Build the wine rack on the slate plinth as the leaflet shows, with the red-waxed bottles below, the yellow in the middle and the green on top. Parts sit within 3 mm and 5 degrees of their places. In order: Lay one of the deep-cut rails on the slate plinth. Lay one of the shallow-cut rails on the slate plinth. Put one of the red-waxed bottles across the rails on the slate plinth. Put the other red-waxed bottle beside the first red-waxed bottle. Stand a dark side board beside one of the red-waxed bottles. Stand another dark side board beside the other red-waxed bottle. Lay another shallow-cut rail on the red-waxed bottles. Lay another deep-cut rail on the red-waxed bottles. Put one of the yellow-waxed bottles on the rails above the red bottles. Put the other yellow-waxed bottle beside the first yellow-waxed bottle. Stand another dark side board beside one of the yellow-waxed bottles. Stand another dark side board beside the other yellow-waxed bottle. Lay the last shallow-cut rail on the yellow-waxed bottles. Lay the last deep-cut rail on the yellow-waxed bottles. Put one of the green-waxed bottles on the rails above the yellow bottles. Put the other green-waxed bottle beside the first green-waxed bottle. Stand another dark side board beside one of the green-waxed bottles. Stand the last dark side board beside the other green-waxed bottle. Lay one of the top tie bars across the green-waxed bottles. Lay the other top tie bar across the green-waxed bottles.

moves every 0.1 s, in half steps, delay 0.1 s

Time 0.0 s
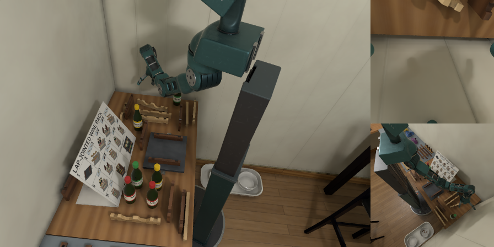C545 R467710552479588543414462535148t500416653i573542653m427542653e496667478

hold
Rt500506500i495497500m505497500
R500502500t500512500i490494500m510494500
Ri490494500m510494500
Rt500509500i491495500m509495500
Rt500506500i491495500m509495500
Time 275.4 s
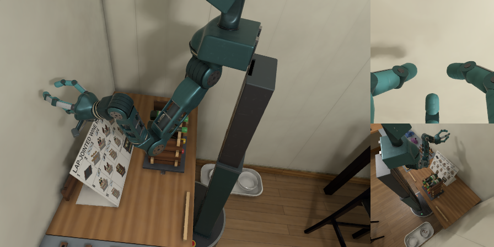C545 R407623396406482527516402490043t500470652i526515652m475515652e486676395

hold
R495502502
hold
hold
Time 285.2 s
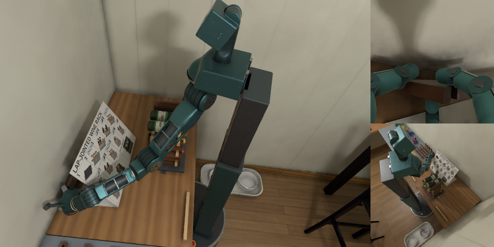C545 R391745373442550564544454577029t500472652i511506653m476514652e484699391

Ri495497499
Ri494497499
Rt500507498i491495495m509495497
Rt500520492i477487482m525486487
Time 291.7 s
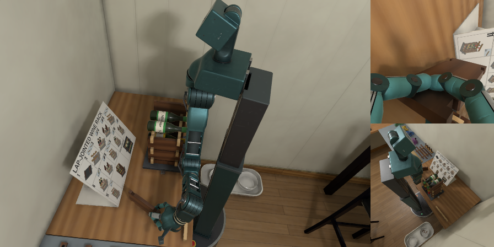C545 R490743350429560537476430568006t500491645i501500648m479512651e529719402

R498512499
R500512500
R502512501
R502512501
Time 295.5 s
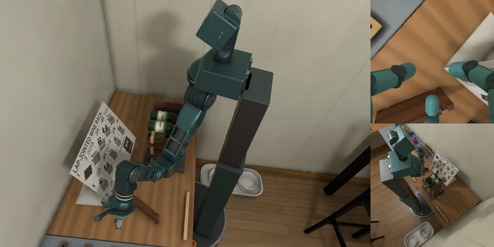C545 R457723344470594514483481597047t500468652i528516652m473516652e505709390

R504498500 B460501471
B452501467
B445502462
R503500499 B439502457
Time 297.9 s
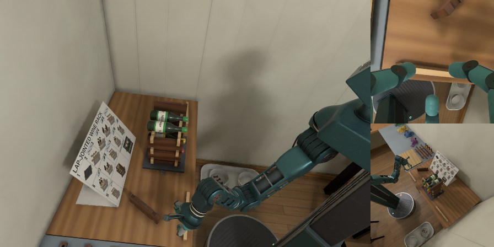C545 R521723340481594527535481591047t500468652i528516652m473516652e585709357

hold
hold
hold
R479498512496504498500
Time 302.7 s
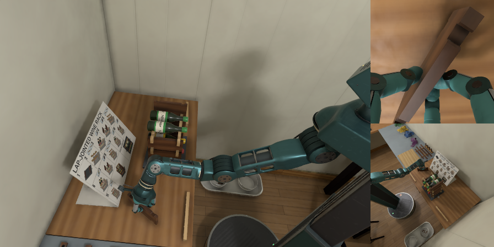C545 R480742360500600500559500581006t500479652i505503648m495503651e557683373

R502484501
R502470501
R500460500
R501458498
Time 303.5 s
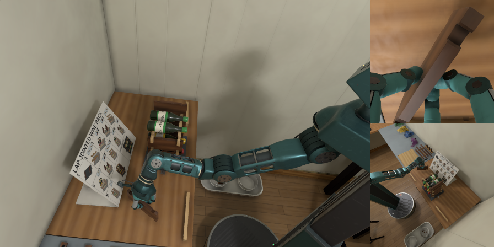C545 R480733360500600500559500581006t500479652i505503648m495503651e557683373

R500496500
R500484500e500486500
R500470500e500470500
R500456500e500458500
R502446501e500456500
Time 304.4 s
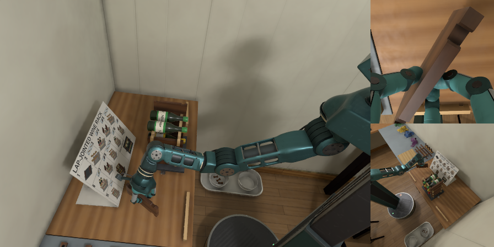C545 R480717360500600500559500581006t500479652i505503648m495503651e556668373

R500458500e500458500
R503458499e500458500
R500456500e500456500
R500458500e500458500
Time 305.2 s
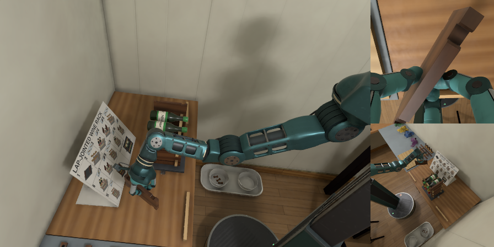C545 R480704360500600500559500581006t500479652i505503648m495503651e557653373

R500498500
hold
hold
R500496504504490502500
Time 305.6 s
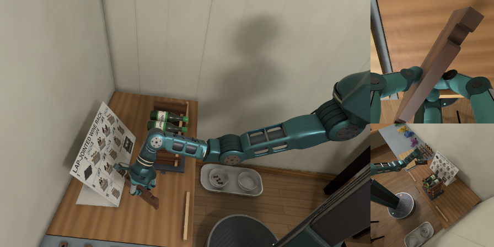C545 R480704360500600500559500581006t500479652i505503648m495503651e557653373

R498494513507478504500
R496494521513466504500
R496492525517456506500
R496492530517448506500
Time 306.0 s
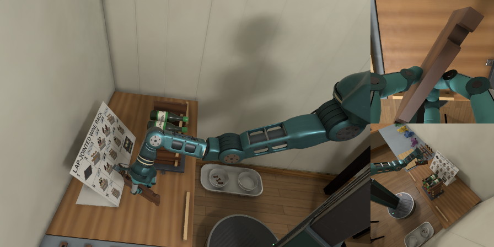C545 R480703363496600507543495590006t500479652i505503648m495503651e555650374

R495490531519446507500
R495488533519444507500
R496490534520444505500
R494490535520444505500
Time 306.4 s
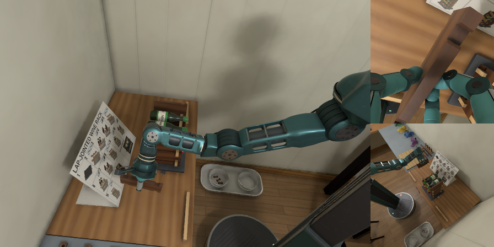C545 R478701370486598517506484599006t500479652i505503648m495503651e553646375

R495492533518444505500
R494490535518444505500
R494490535518444505500
R494490535517444502500
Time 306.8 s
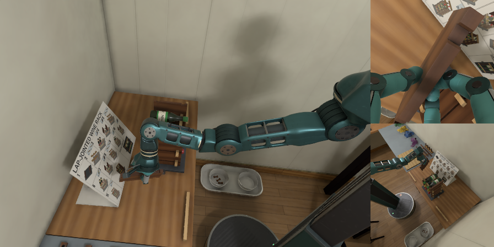C545 R476699378473594522463469587005t500479652i505503648m495503651e551643377

R494488535517442502500
R494488535517442502500
R494490535517442502500
R494488535515444501500
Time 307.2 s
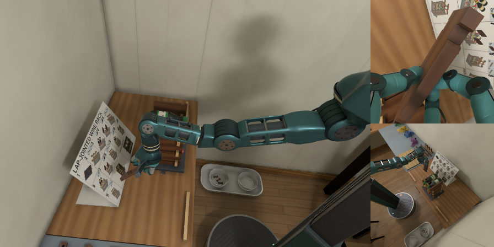C545 R475697385464591520435460565005t500479652i505503648m495503651e550639379

R494488535514444498500
R495486536514442498500
R496486534514442498500
R499486533515442496500
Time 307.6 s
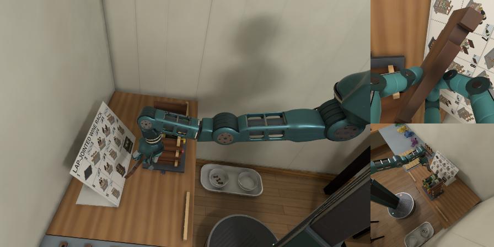C545 R473695392457590513415455528005t500479652i505503648m495503651e549634382

R501482534515442496500
R504480536514442494500
R507478535513442493500
R508476533513442491500
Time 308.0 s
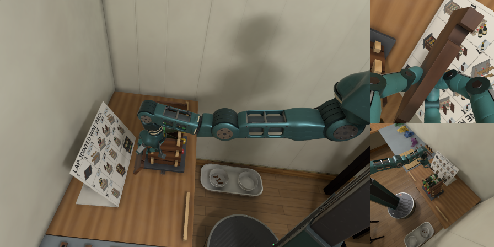C545 R474691400457590502411458481005t500479652i505503648m495503651e548631385

R512478533513444491500
R515474532513444488500
R521474530513444487500
R523470530513444487500
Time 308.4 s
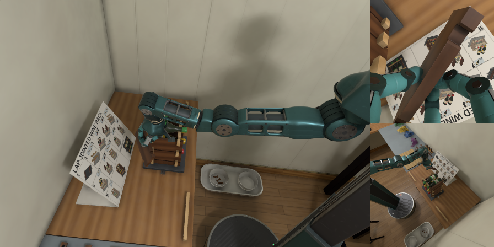C545 R476686406464593495422467447005t500479652i505503648m495503651e548631388

R528472530514444485500
R531470531515444483500
R535470529513444482500
R542474528514446480500
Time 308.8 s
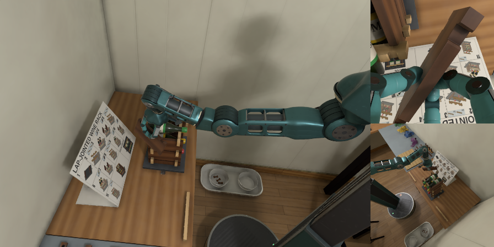C545 R484680413479598493451483415005t500479652i505503648m495503651e550635389

R547476530515448479500
R550486530516452477500
R547496526515456479500
R538512519513464482500
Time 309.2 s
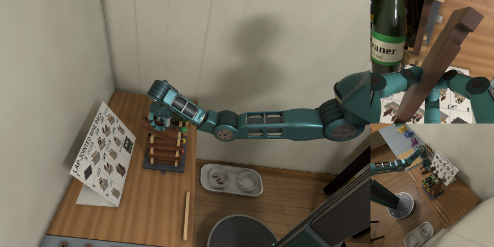C545 R493677419494600499478497402005t500479652i505503648m495503651e553643389

R527520513511474487500
R515516505
R506506501501496498500
hold
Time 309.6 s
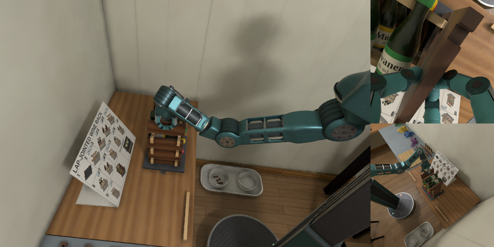C545 R498680421501600504494504400005t500479652i505503648m495503651e556649389

hold
R500500500
R500504500
R499508502
R499510502500502500500
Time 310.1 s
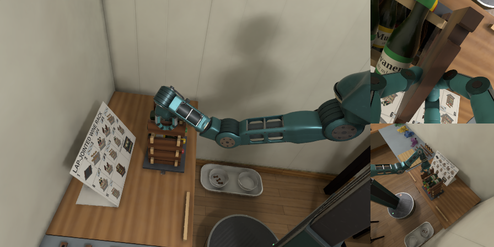C545 R498680421501600504494504400005t500479652i505503648m495503651e556649389

R499510502
R500510500
R500510500
R500510500
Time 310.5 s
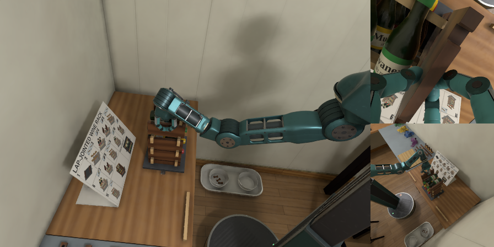C545 R498683422501600504493504400005t500479652i505503648m495503651e556649389

R500508500
R500510500
R500510500
R500510500
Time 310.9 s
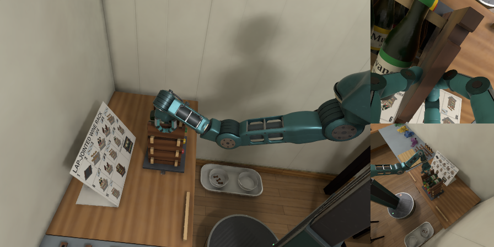C545 R497685422501600504493504400005t500479652i505503648m495503651e557650389

R500508500
R500510500
R500510500
hold
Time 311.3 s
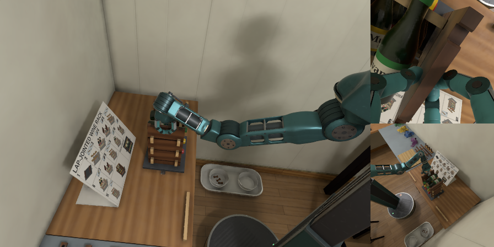C545 R497687422501600504493504400005t500479652i505503648m495503651e557651388

hold
R502504501t500527485i476486480m529484474
R500506500t500510496i491495494m511494493
Rt500499500i501500500m499500500
Rt500499500
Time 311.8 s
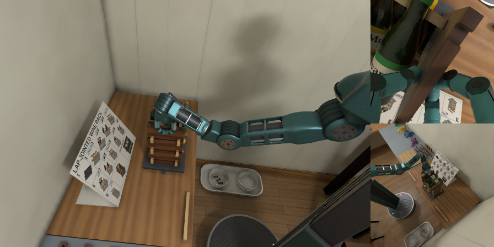C545 R497687422501600504493504400007t500477653i506503648m494503652e557651388

Rt500498500i502501500m499501500
R500502500i502501500m499501499
R500486500t500495499i507504501m494503499
R502466501t500489499i514508502m482511499
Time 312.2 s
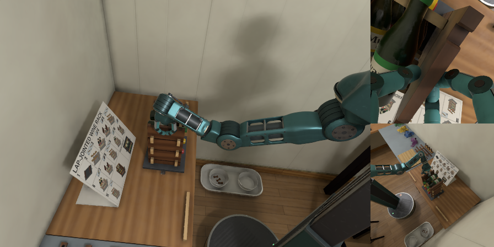C545 R497688422501600504493504400012t500475653i508505648m492504652e557651388

R501444498t500487499i517510503m477513500
R503436490500494500500t500493500i514508503m484509501
R513454457501476498500t500499500
R524484425500458496500t500504501
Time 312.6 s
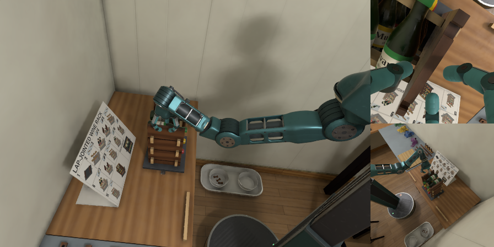C545 R498677420501600504497504400048t500463652i524514651m473516652e556649387

R531522406500448496500t500504501i502501501
R535550403499446497500t500503500
R539570405499444497500
R539578410497444496500
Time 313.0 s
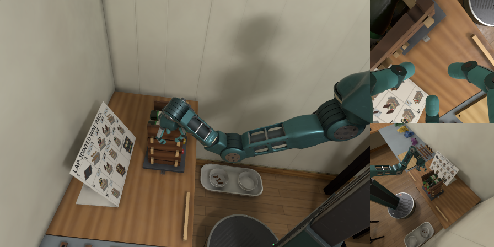C545 R505683401502600505533504406047t500468653i527516653m472516652e566665376

R539582414497444496500
R539582414496444498500
R539582414496446498500
R539584414496448498500
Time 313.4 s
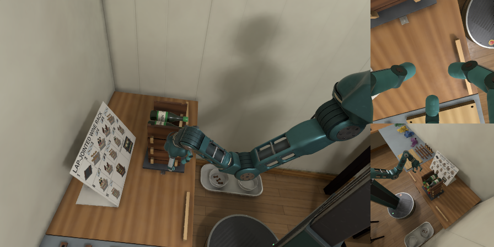C545 R514702380502600504572502431047t500468652i527516653m472516652e582679369

R539584417496448500500
R540586420496446500500
R539586421496446500500
R539588423496450500500
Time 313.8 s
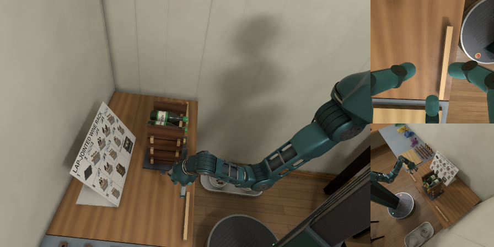C545 R521718365501600503591500459047t500468652i527516653m472516652e598687366

R532586431495456502500
R529582443495462502500
R520568461497474501500
R512552477497486501500
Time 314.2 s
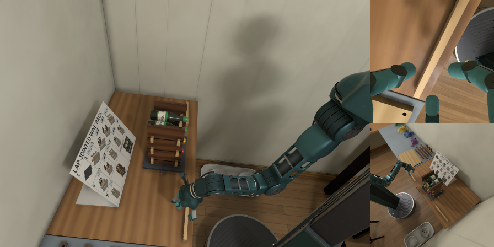C545 R528737351500600501599500490047t500468652i527516653m472516652e608691366

R505530489499494502500
R504512497500498500500
R500500500
hold
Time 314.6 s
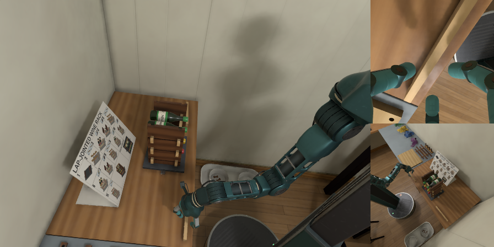C545 R529741349500600500600500493047t500468652i527516653m472516652e609691367

hold
hold
R499516502t500504500i495497500m504498500
R499534502
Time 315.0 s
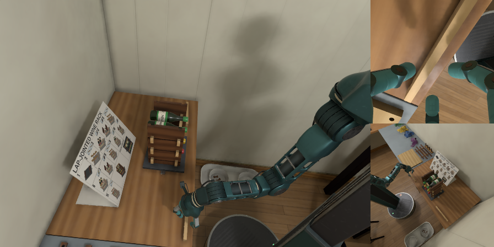C545 R529741349500600500600500493046t500468652i527515653m473516652e609691367

R499544502t500504500
R499544502t500504500i495497499m504498500
R500536500t500504500i495497500
R500524500t500504500m504498500
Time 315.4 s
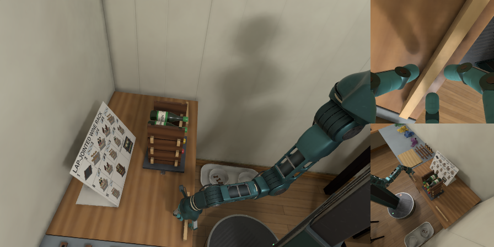C545 R529750349500600500600500493034t500474652i520512652m477513652e609691367

R500510500t500504500i496498500m504498500
Rt500504500i495497500
R500500500t500504500m504498500
Rt500504500i496497500m504498500
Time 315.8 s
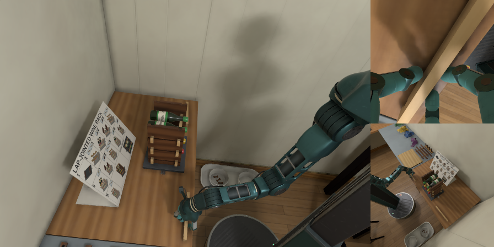C545 R529752349500600500600500493024t500479652i516509653m481511652e610691367

Rt500504500i495497499
R500500500498500499500t500499500i499500499m504498500
Rt500499500m504498500
Rm504498500
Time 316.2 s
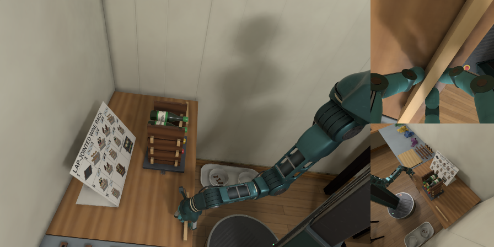C545 R529752349500600499600500493020t500479653i514508652m485509652e609691367

Rm504498500
Rm504497500
Ri501500501m505497500
Rm505497500
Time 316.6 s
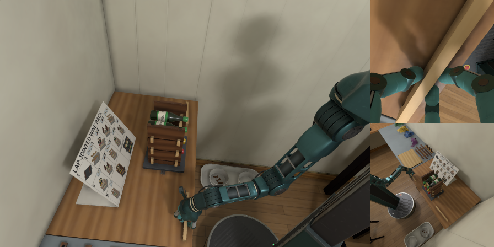C545 R529752349500600499600500493018t500478653i514508652m488507653e609691367

Rt500507497i494496497m508495495
Rt500520490i477487485m522487483
Rt500532481i466480471m533481468
Rt500535478i469482472m533480467
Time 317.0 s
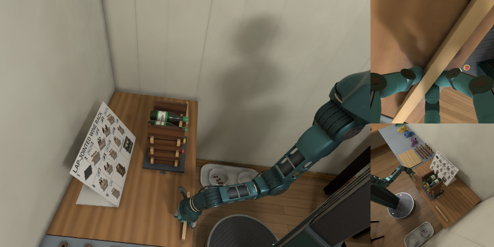C545 R529752349500600500600500493007t500479653i506504648m494503650e609691367

R500496500t500536477i474484476m530482471
R500484500t500535478i474484477m530482471
R500468500i475484477m529481472
R500446504497506501500i475484477m529481472
